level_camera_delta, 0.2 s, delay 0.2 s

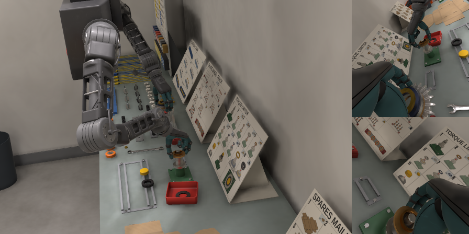R -68 908 1634, 0 100 0, 83 0 56, 51, tips 15 13 125, 24 80 125, 6 79 125, -10 43 56. L -132 827 1947, 1 100 0, -57 1 82, 82, tips 17 2 125, 23 -95 125, 6 -95 126, -10 -43 56. Camera 1024, -4 41 91, 100 9 0

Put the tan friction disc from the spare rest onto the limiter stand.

R500502500500554499485t502516498i499492499m500492498r500500500 L501498500500500500485t500452494i497528499m501523498r500500500
